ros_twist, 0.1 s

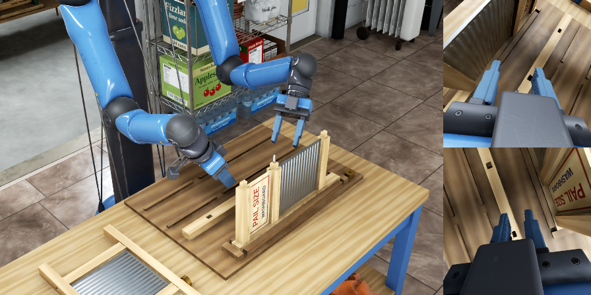R 602 -118 166, 4 53 -85, 100 -9 -2, 24. L 584 107 177, 37 -65 -67, -86 -51 2, 50. Base. Camera 1513 -850 1055, -65 51 -56, 63 78 -1

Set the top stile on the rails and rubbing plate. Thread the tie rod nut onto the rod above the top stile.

right_twist: {linear: {x: -0.003, y: 0.025, z: -0.020}, angular: {x: -0.02, y: 0.19, z: -0.62}}
right_gripper: {position: 0.024}
left_twist: {linear: {x: 0.032, y: 0.135, z: -0.074}, angular: {x: -0.06, y: 0.31, z: 0.48}}
left_gripper: {position: 0.047}
cmd_vel: {linear: {x: 0.000, y: 0.000}, angular: {z: 0.00}}
